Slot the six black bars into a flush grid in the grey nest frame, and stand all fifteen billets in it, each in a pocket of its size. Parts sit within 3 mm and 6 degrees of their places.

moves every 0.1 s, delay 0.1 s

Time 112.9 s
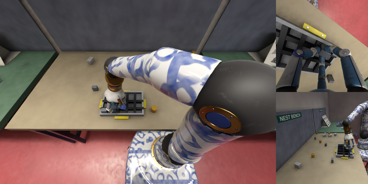C555 R465619313486598488401486501016t500486645i515508646m485508646e528525270 E500555

R496502495511500491500
R496502496509500493500
R497501497506500496500
hold
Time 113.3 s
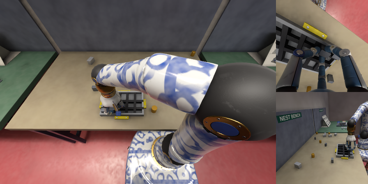C555 R464620312495600499400495500016t500486645i515508646m485508646e528525269 E500555

hold
Ri484497493
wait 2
R500502499502500499500t500502499
R499504499503500498500i483497492
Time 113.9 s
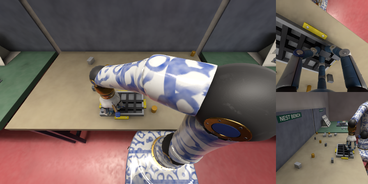C555 R464621312496600502400496500016t500486645i515508646m485508646e528525269 E500555

R499505499502500498500
R500505500t500502499i488497494m512497494
R500504500t500501500i496499499m504499499
R500502500t500499500i501500500m499500500
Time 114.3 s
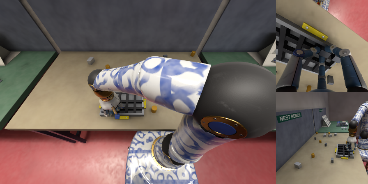C555 R463623312498600504400498500017t500486645i516508646m484508646e526525270 E500555

Ri501501500m499501500
Rt500498500i501501500m499501500
R500497500i501501500
R500493500t500498500i502502500m499502500
